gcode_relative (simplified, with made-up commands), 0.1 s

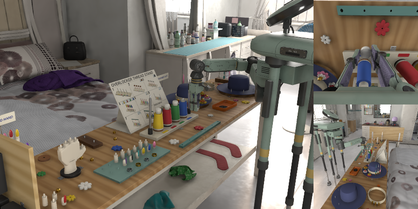R 625 110 103, 0 0 -100, -31 95 0, 30. Base. Camera -827 1458 786, 76 -56 -32, -59 -81 0

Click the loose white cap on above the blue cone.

G91 G1 X10.6 Y2.3 Z16.5 A0.0 B0.0 C0.0 S20.8
